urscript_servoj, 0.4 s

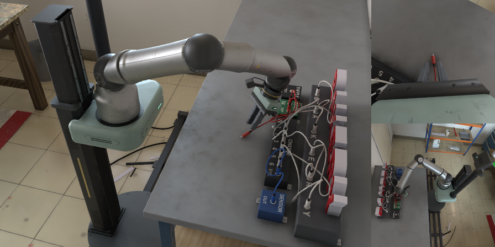R joints 23 61 58 98 -50 82 21, 484 97 877, -35 -23 -91, -54 84 0, 20. Torso joints 531. Base. Camera 589 -947 1764, -24 72 -65, 96 28 -4
servoj([0.3992, 1.0565, 1.0175, 1.7075, -0.8706, 1.4235, 0.3730])
rq_move(208)
set_torso([0.531])
set_base([0.000, 0.000, 0.0000])

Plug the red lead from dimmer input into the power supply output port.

servoj([0.4303, 1.0586, 0.9981, 1.8105, -0.9493, 1.3021, 0.3700])
rq_move(207)
